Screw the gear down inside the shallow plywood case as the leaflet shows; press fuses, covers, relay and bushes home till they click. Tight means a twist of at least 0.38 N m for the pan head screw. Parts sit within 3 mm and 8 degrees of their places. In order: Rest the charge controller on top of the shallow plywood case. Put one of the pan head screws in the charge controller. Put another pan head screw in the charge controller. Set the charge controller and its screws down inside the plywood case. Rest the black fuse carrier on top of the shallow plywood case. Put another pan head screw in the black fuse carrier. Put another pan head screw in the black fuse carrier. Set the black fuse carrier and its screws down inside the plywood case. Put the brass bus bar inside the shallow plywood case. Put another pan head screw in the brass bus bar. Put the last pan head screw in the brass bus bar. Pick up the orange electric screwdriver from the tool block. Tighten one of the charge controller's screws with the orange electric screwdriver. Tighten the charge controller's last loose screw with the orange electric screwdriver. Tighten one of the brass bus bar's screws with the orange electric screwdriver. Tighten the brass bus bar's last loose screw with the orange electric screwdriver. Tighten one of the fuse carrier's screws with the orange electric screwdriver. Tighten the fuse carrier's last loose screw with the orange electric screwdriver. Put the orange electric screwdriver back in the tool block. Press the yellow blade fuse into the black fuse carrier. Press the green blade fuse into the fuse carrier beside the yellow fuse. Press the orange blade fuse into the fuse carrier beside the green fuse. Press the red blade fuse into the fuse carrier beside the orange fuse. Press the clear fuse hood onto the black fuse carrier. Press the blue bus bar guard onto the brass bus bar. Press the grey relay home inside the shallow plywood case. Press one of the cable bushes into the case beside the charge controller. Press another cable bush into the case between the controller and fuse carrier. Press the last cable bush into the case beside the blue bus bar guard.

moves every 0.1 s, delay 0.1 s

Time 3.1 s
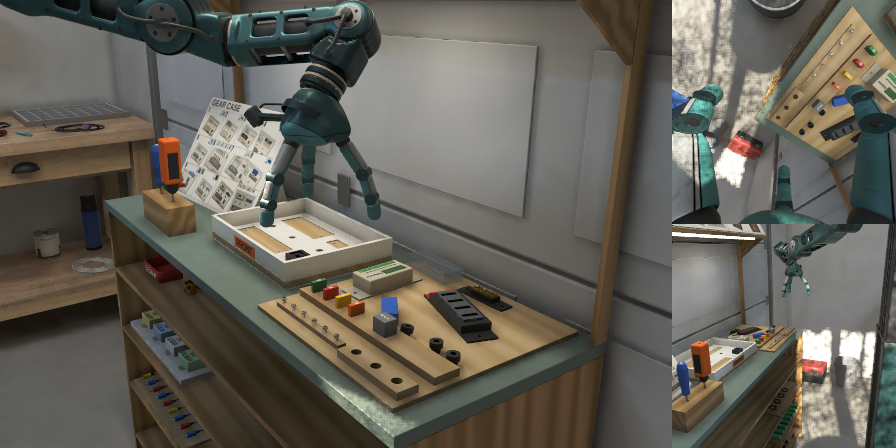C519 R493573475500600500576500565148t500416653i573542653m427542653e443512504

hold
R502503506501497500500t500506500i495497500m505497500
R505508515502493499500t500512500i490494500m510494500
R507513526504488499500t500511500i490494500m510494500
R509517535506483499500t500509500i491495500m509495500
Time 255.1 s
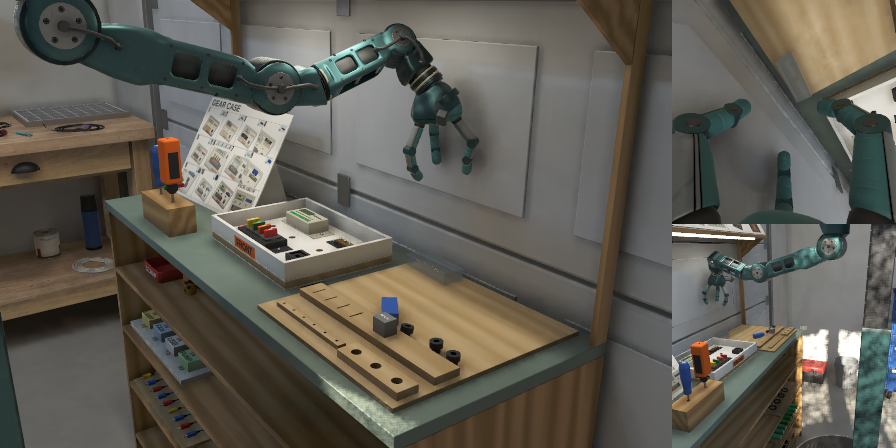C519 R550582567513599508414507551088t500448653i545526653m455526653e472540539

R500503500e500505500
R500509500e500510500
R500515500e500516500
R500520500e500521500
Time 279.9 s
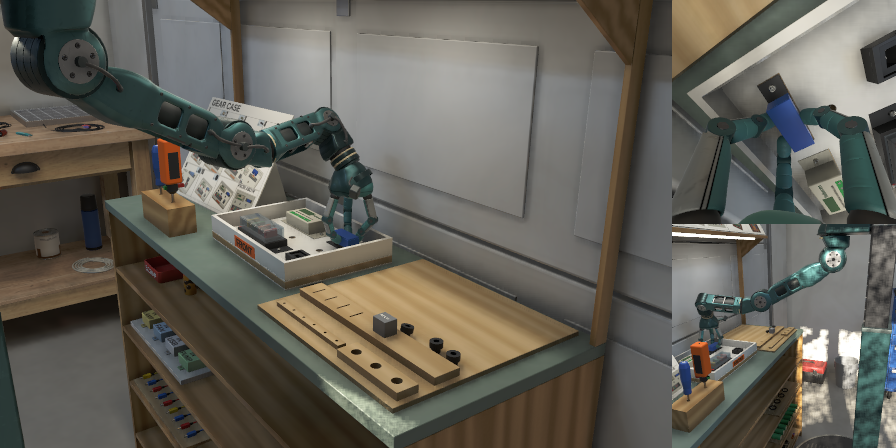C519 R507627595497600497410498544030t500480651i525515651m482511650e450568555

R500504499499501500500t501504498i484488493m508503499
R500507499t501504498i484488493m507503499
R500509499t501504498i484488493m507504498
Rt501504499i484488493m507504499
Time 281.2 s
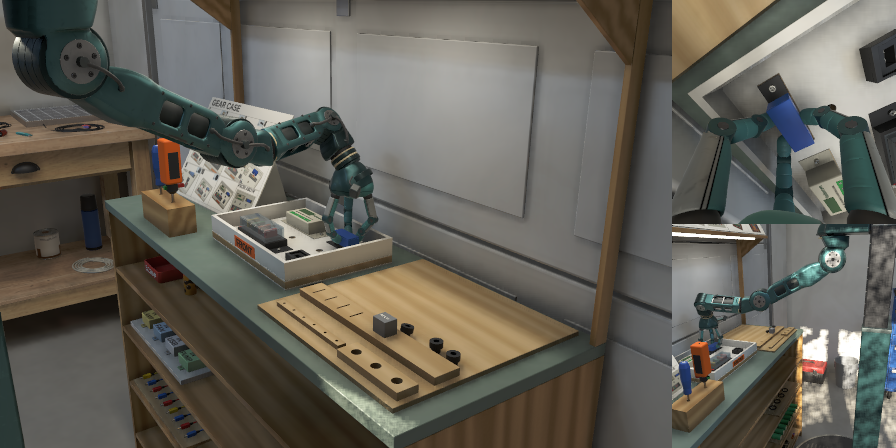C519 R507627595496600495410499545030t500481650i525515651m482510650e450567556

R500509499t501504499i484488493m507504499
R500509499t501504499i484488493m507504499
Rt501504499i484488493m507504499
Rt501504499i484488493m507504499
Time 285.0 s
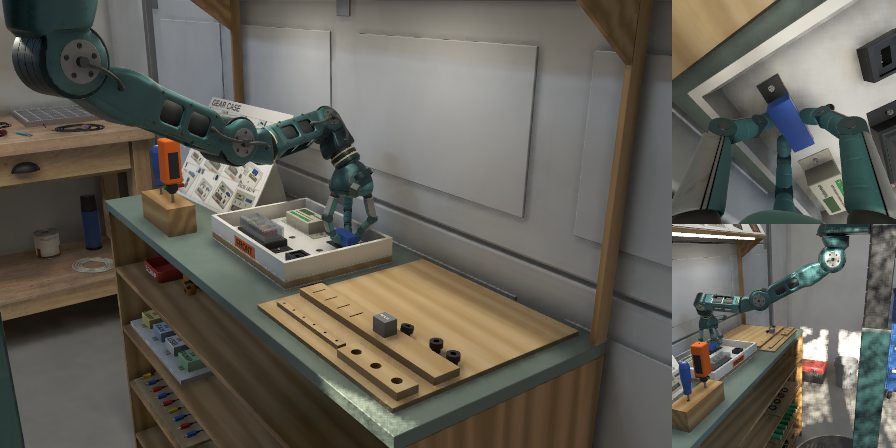C519 R507627595496600495411498545030t500481651i526515652m482510650e450566556

R500499498506499496500i486490494m505504499
R498499495509500495500t501502499i486490494m505504499
R498501496506500496500i486490494m505504499
R499502499t501502499i487491495m504504500
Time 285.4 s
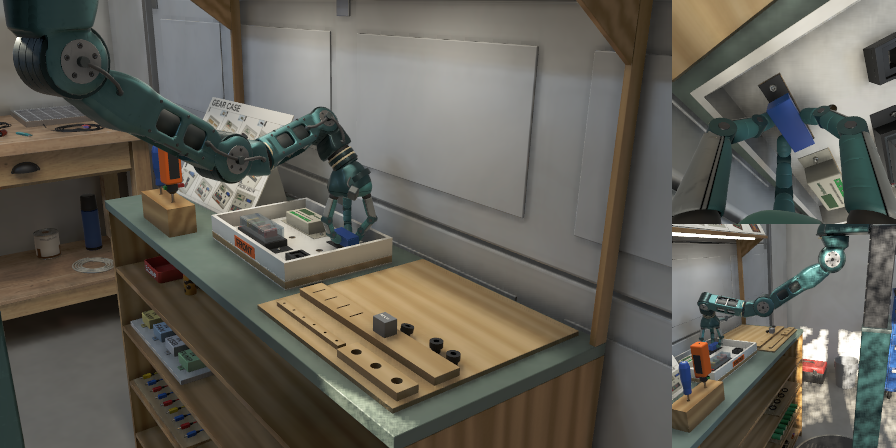C519 R506627594501600504410499544030t500480651i526515652m482510650e446577550

R500503501t501503499i486490494m505504499
R500503501t501504498i484489493m507503498
R500502501t501503498i484489493m507503498
R500502502t501504499i484489493m507504499
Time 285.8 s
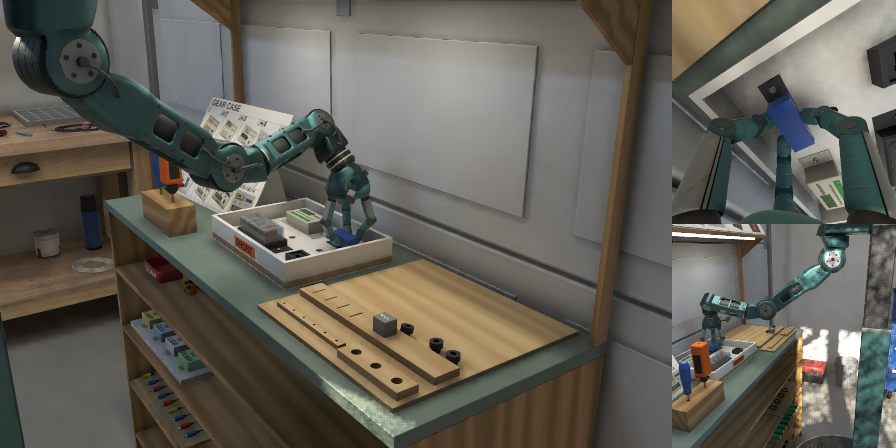C519 R506627594502600504410500544030t500481651i526515652m482510650e446577551

R501501503500500501500t501504499i483488493m507504499
R501502504499500502500t501504499i483488493m507504499
R502503504496500503500t501503499i484489493m506504499
R501503503494500503500t501502499i485490494m505504499
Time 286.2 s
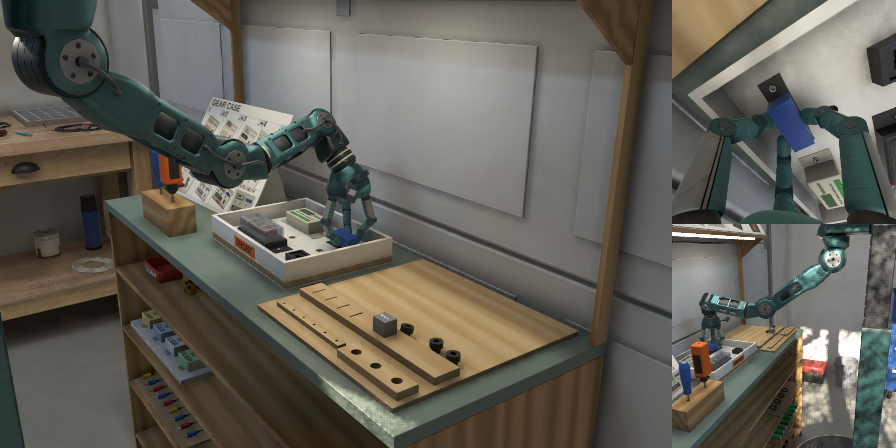C519 R507627595500600502410499544029t500481651i526515652m482510650e448572553

R501504503494500503500t501502499i486490494m504504499
R501505502496500503500t501502499i487491495m504504500
R500506501t501503499i486490494m505504499
R500506500t501504498i484489493m507503498
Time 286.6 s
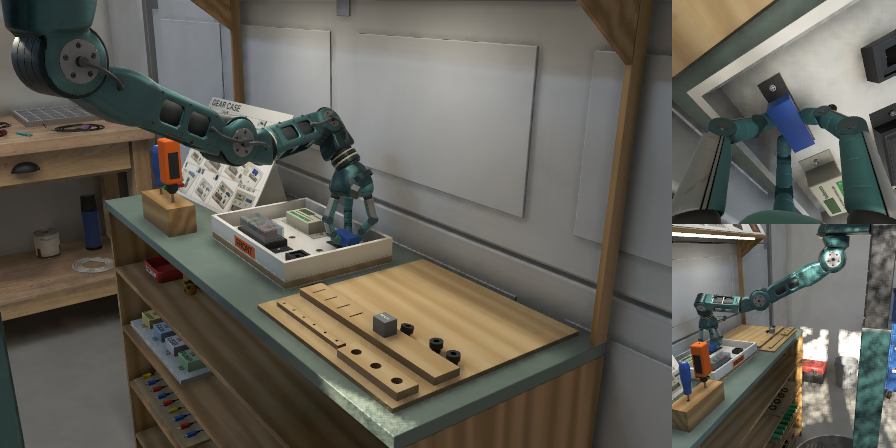C519 R507628595496600495410498544030t500481651i526515652m482510650e451565556

R500507499501500499500t501504498i483488492m507503498
Rt501504499i483488493m507504499
Rt501504499i483488493m507504499
Rt501504499i483488493m507504499
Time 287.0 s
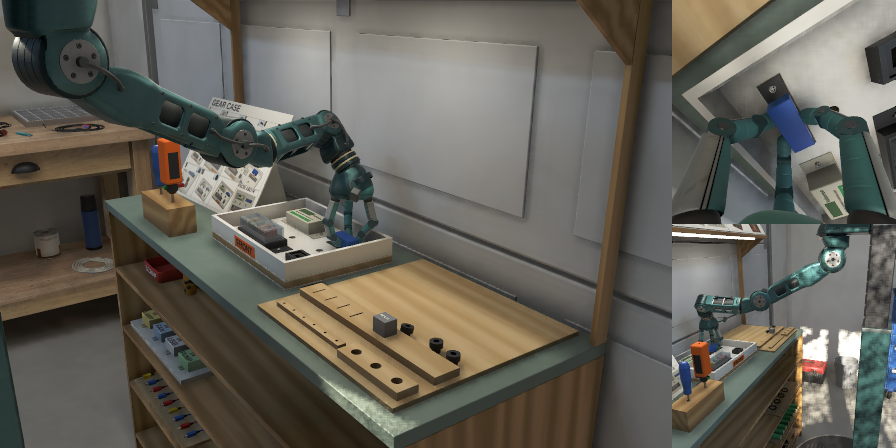C519 R507630595496600496410498544030t500481651i526515652m482510650e450567556

R499500499t501504498i483489492m507504498
Rt501503498i484489493m506504499
Rt501502499i490493496m504502499
Rt500501500i497498499m501501500
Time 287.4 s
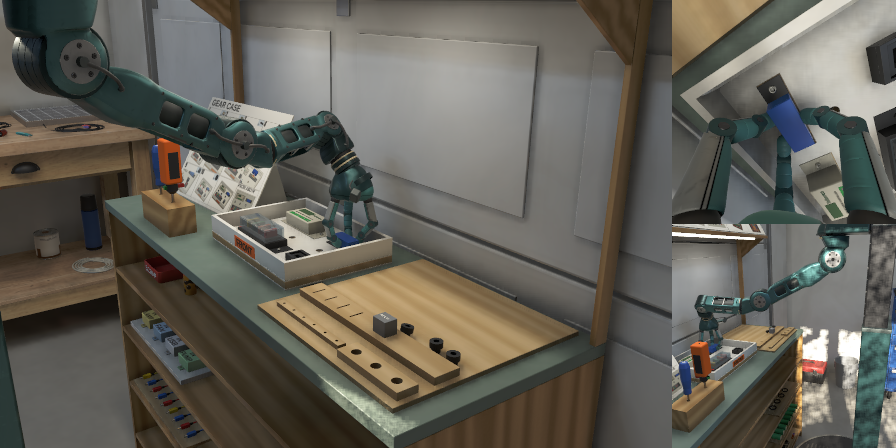C519 R507630595496600496410499544030t500481651i526515652m482510650e450567556

Rt500499500i501500500m499500500
Rt500498500i501501500m498501500
Ri501501500m498501500
Rt500497500i502501500m497502500
Rt500489501i505503500m492504501
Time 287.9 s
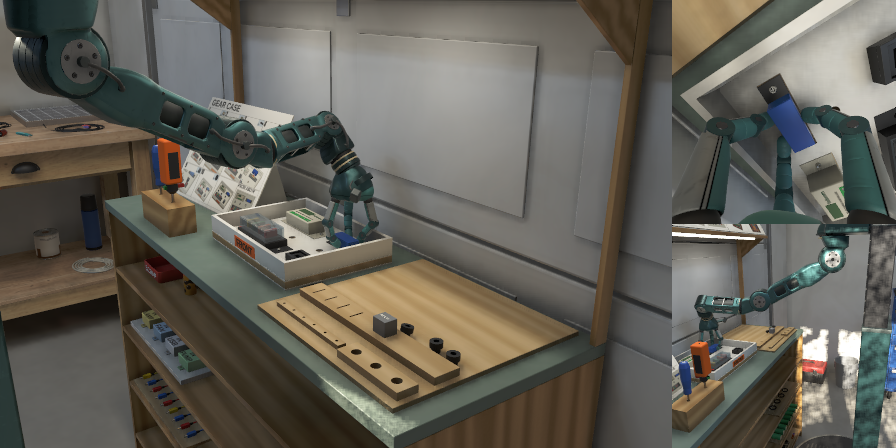C519 R507630595496600496410499544034t500479651i528516652m480511650e450567556

Rt500486501i505503500m490506502
Rt500489501i503502500m489506502
Rt500496500i499500500m495503501
R500498500i497499500m499501500
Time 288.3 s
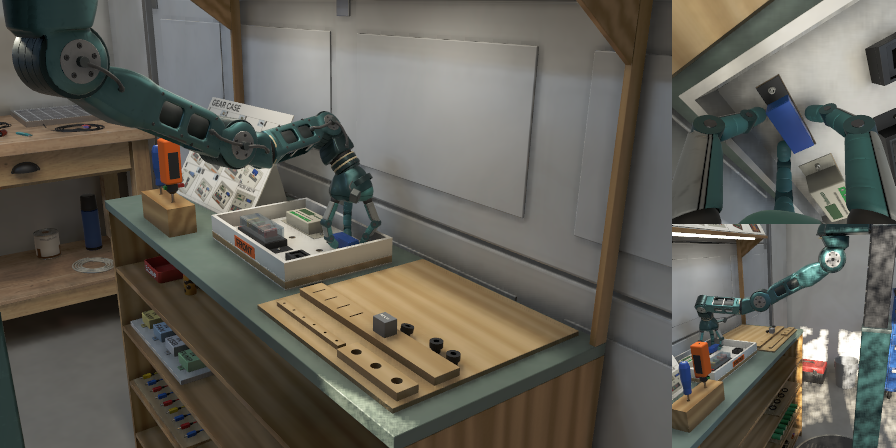C519 R507630595496600496410499544055t500465652i532519652m470517652e450567555

R500491500t500501500
R500486500501500499500i498499500m501499500
R499486500503500497500
R496489498503500497500
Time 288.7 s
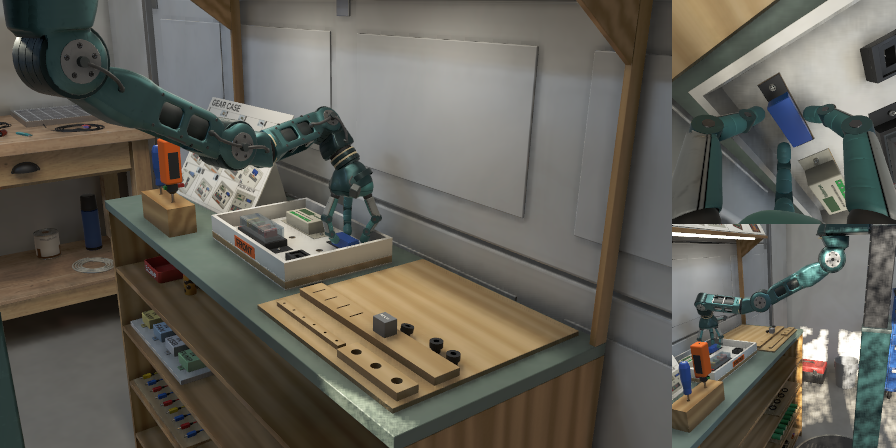C519 R507626595498600497410499544052t500466652i530517652m470517652e448570554

R492494494502500498500
R489498492
R488501493
R490502495
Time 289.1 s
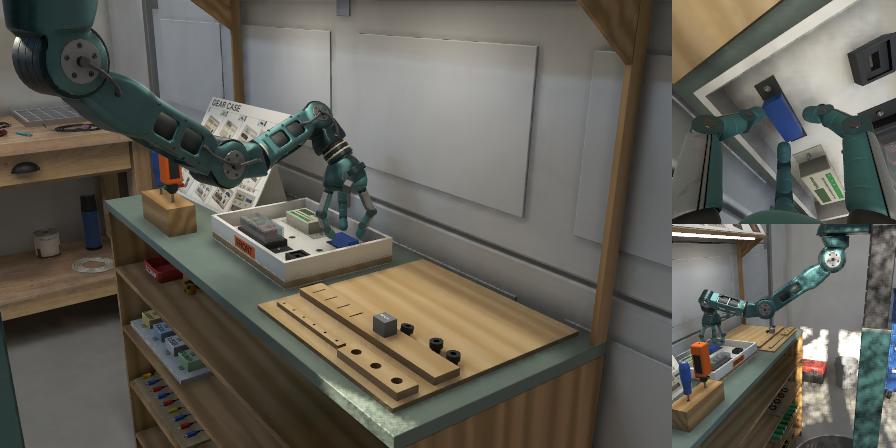C519 R503623593501600500410501544051t500466652i529517652m471517652e444578551

R495506497
R499509499
R500511500
R500515499m499501501
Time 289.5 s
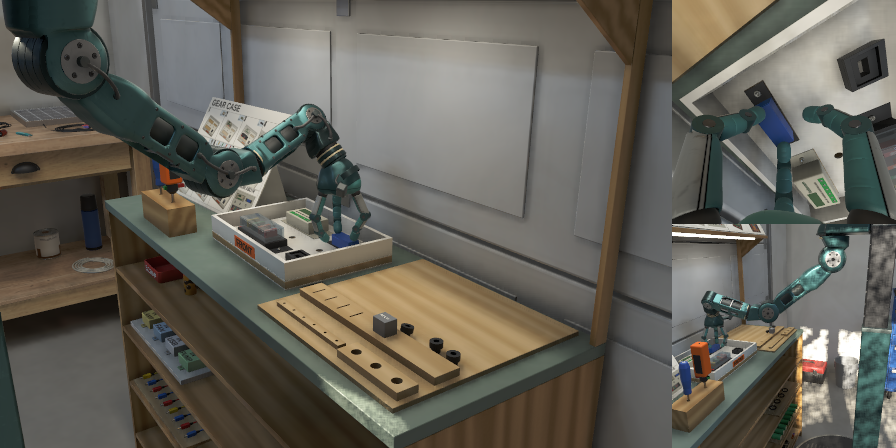C519 R501625592501600500410501544051t500466652i529517652m471517651e443579550

R500519499t500504499i494496498m505497499
R500521499t500510497i486492495m513493496
Rt500517495i479488491m521488493
Rt500519494i481489490m523487491
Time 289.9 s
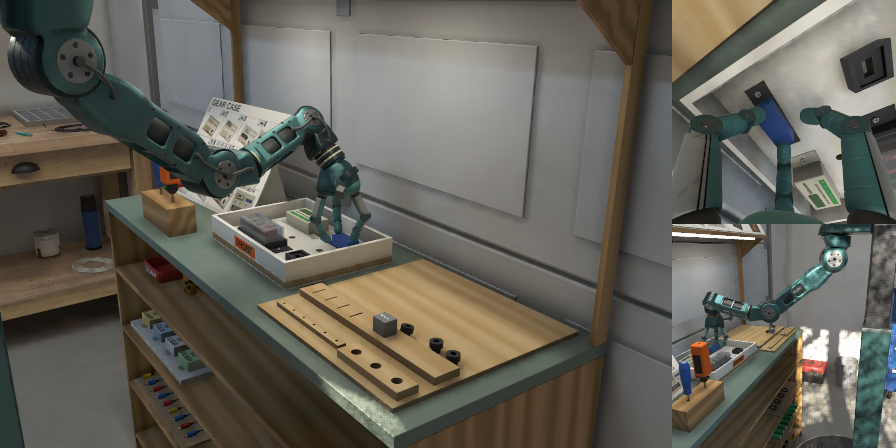C519 R502626591503600501410502544039t500469650i521512649m476514649e443580550

R496518501t500513497i491495496m512493496
Rt500491505i519511508m482510507
R490516503t500485507
Rt500483508
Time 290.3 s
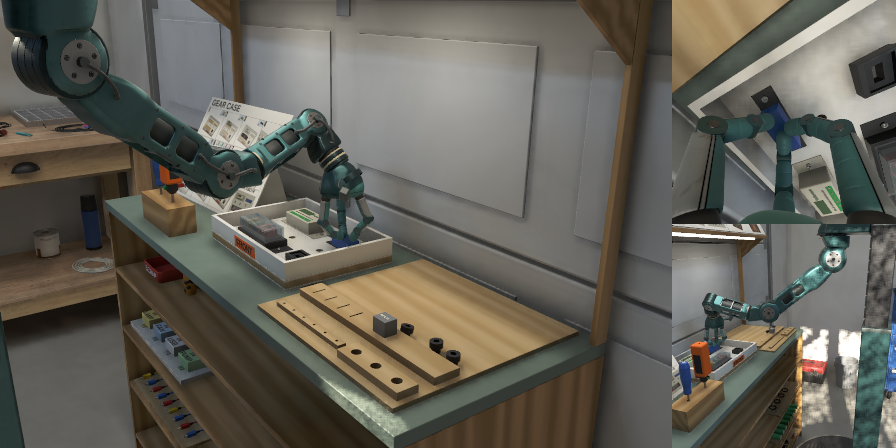C519 R503626591504600500410504544024t500476648i517510649m485508647e443580550

Rt500485506m485509505
R499521499t500487505m486508505
R500523499m486508505
R500525499t500487505m485509505
